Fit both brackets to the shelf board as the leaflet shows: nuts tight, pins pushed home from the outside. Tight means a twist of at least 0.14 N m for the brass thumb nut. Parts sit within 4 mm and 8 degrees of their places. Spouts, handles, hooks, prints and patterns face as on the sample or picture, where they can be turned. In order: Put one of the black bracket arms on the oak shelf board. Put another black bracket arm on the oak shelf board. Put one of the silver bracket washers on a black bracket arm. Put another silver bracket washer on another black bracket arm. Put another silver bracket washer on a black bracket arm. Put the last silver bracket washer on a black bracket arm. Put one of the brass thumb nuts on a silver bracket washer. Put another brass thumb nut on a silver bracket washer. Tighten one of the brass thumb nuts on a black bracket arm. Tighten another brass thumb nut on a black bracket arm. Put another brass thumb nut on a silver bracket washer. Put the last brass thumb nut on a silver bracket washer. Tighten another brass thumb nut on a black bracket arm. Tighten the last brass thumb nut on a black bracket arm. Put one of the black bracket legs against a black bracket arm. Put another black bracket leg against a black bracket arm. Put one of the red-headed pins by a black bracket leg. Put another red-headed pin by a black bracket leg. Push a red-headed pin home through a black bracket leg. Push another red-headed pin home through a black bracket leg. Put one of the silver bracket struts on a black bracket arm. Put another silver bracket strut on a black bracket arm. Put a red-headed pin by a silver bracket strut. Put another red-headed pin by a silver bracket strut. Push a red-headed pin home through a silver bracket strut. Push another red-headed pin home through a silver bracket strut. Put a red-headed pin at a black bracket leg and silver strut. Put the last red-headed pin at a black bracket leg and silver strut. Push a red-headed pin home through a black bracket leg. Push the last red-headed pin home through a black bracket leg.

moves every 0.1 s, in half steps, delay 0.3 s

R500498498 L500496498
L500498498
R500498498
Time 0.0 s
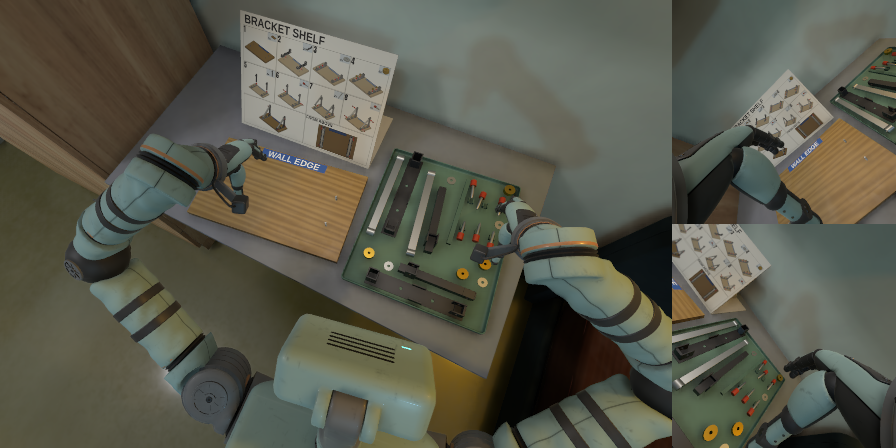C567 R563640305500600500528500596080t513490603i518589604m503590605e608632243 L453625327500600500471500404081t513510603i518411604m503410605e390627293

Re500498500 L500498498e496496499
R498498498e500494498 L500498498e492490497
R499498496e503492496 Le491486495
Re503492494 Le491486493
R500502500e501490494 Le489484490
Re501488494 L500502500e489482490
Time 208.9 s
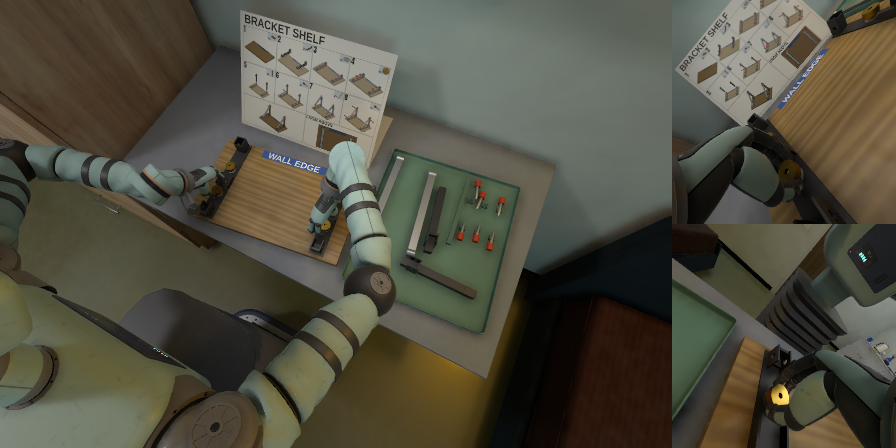C567 R481694332500600500424500435019t512523604i520554605m505555604e505642280 L407695360499600500448499414019t513477604i521446605m505445605e323636347

R500498498502594500500 L498500498498596500500
R501498496502586502500 L498500498500586500500
R501498496502582502500 L498502500502582500500e521510509
R500500498500590500500 L500500500500592500500
R500500498500600500500 L498500498498604500500
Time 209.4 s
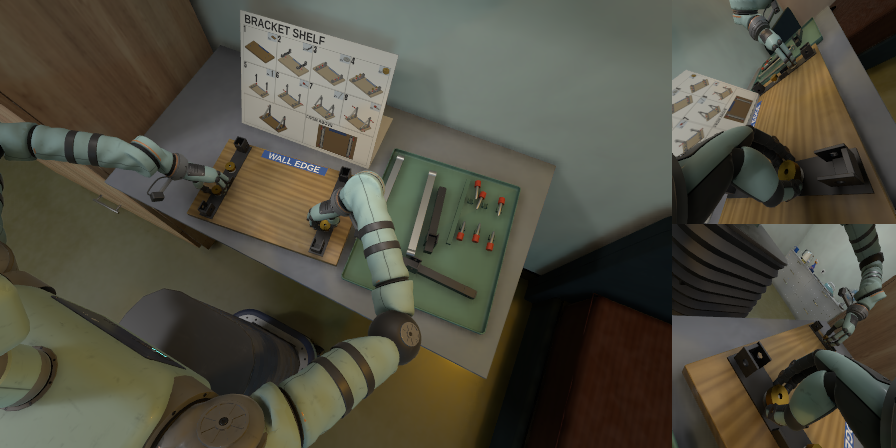C567 R481694332501600500402501519019t512523604i520554605m505554604e515650261 L407694360499600500401499488019t512477604i520445606m505444605e318620348

R500500498500606500500e507518453 L500500498498608500500
R501500496502606500500 L500500498498608500500
R501498496502606500500 L500498498500610500500
R500500498500606500500e465546507 L500498498500608500500
R500500498500606500500i498487496 L500500498500608502500
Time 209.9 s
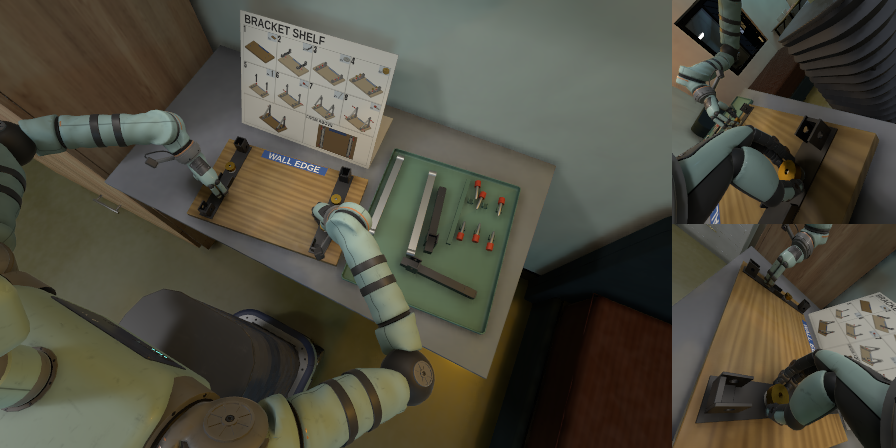C567 R481694332500600499454501589019t512524604i520555605m505555605e520654246 L407694360500600500430500571019t513477604i520446605m505445605e327626351

R500498498500606498500 L500498498502608502500
R500498498500608498500 L500498498502610500500
R500498498500598498500t502514496i499491498m500494499 L500498498500600500500t500487497i499507498m500507498
R498498498501564496500t500504499i500498500m500499500 L500498498500566502500t500496499i500502499m500502499
R499498496501530496500t499500500i500501500m500501500 L500498498502530502500t500501500i500499500m500499500
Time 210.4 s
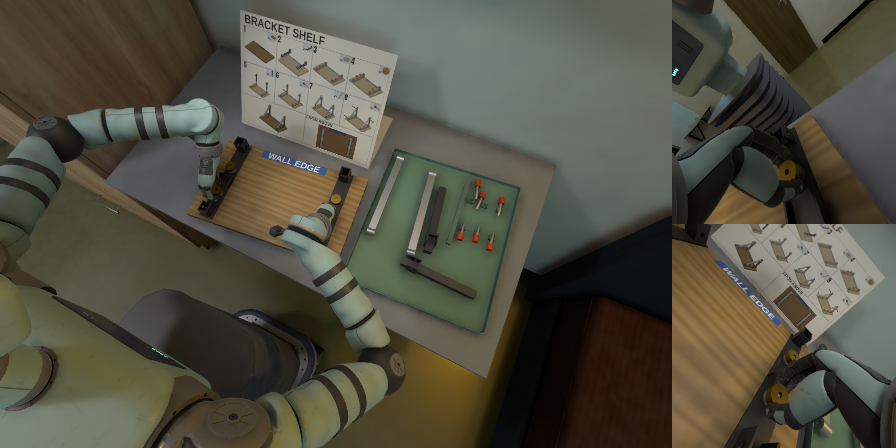C567 R481694332499600499550501587019t513523604i520555605m505555604e510666249 L407694360501600500524500597019t513477604i520446605m505445605e350629355

R501494496500508498500t500499500i500502500m500502500 L502494498502508500500t500501500i500498500m500498500
R500490498500494500500t500498500i499502500 L500490498500494500500t500502500i500498500m500498500
R500484498500482500500t500498500i499502500m500502500 L500484498500482500500t500502500i499498500m500498500
R500482498500466500500t500495500i500505500m500505500 L500482498500466500500t500505500i499494500m500495500
R498488498500436500500t500496500m500504500 L498486498500436500500t499503500i499494500m500496500
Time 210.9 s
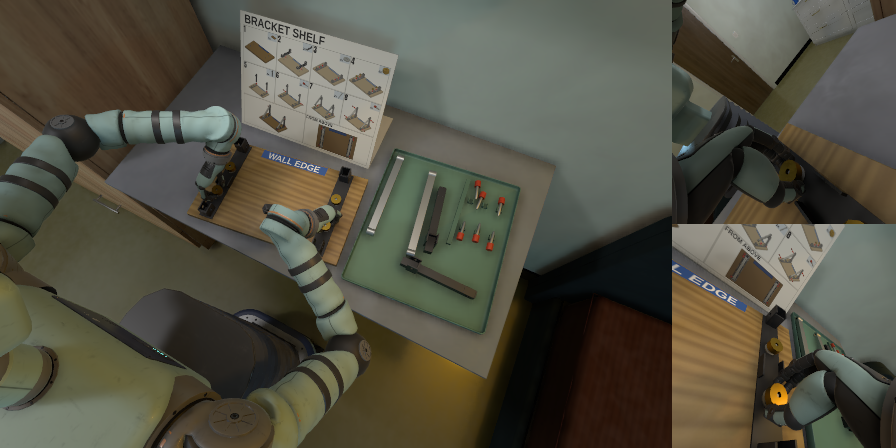C567 R481694332500600500579500561023t512521605i521557606m505557605e494676255 L407694360500600500560500580024t514479604i521444606m505443605e358629355

R498494498500410500500i500503500 L498494498500410500500i500496500e447498500
R500496498500400500500 L500496498500400500500i500499500
R500496498500398500500 L498498498500396500500i500501500
R500496498500398502500e542454476 L498498500500396498500
R500496498500398502500 L498498500500396498500
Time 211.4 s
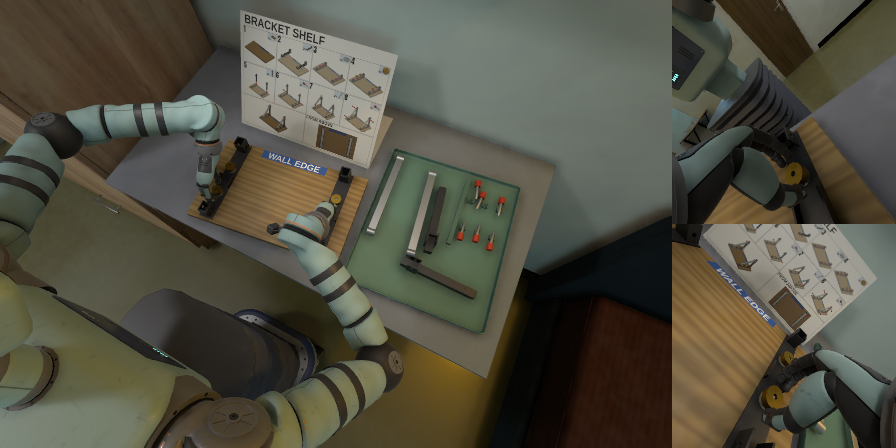C567 R481692332500600499535501594032t512517605i520562606m505561605e509667250 L407692360500600500508500600033t513483604i520437606m506438605e350627356

R500494500502398502500 L498498498500396498500
R500496500500400502500e508476530 L498498498500396498500e430476481
R502496500500400502500 L498498500500398498500
R500496500500400502500 L498498500500400498500
R500494500502408502500 L498496498500406498500
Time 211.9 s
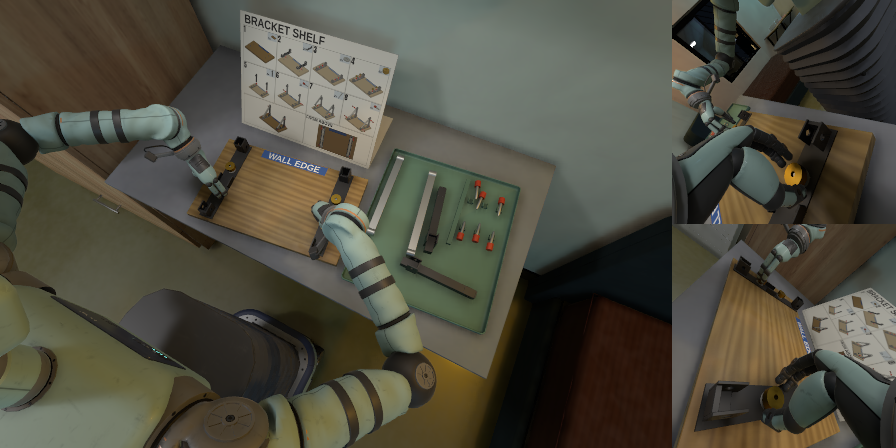C567 R481692332501600499444501583032t512517605i520562606m505561605e520654245 L407692360499600501422499562032t513483604i520438606m506438605e328626352

R498496498500416500500 L501496494500416498500e481496491
R498498498500414500500 L501496492500414498500e478546484
R498496498500406500500 L501498496500404498500e488570484
R498496498500402500500 L500496502502396498500
R498496498500400498500t500502500i500498499 L500496502502396498500i500501500m500501500
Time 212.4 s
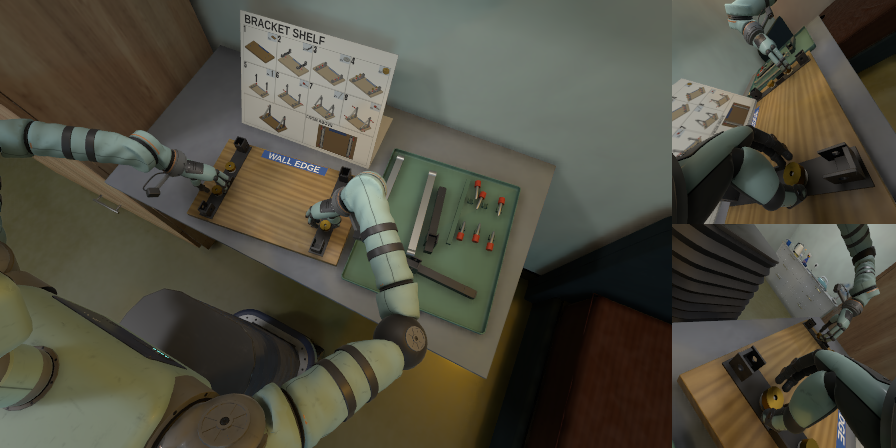C567 R481692332500600500400500509032t512517605i520562606m505561605e517649260 L407692360498600500402498480032t513483604i520438606m506438605e318618348

R498504498500416498500t500506500i500493499m500495500 L502502500502412498500t500496501i500506500m500506500
R500514498500442498500 L502514500502438500500
R500514498500468498500t500505500m500495500 L500514498502466502500t500495500i500506500m500506500
R500506498500486498500t501500500i500496500m500495500 Lt500494500i500506500m500506500
R501500496t500501500i500501500m500499500 Lt500499500m500501500
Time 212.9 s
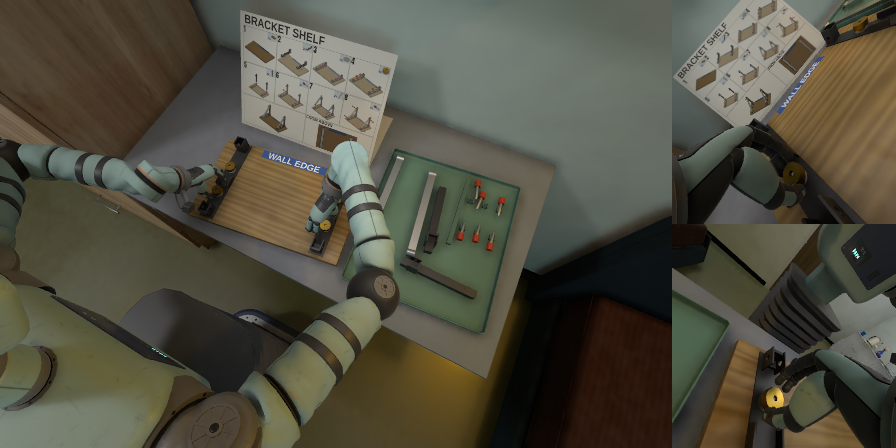C567 R481693332499600501427500432026t512520605i520558605m505559605e506642278 L407693360501600499452500412028t513482605i520441606m506441606e321634347

Rt501509498i499496499m500497499 L500500498t501493498i500504498m500504498
Rt501517495i499493498m500494497 Lt501486496i499508497m499507496
R500500498500508500500t502521493i499491497m500491496 L501500496500506500500t502478493i498510496m499510495
R501500496500520500500 L501498496500518500500t502479493
R499500496500546500500i498490498m500491497 L499498496500546502500i498511497m500509497
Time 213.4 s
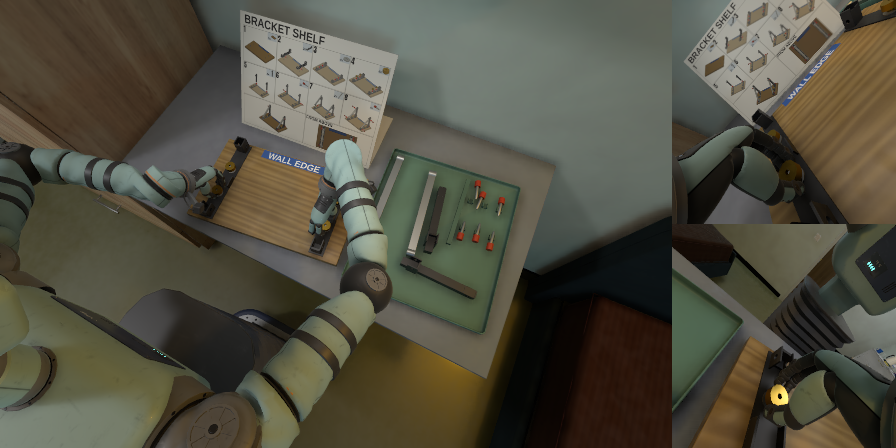C567 R481694332500600501434500425021t513522605i520556605m505556605e503642281 L407694360500600500461500408021t513479605i520445606m506445605e324638347

R499498496500580500500 L499500496500580502500
R501498496500600500500 L499500496498602500500e466438499
R501500496500606500500e540540421 L499500496498608500500
R501500496502600500500 L499500496498602500500
R501500496502588502500 L498500498500588500500
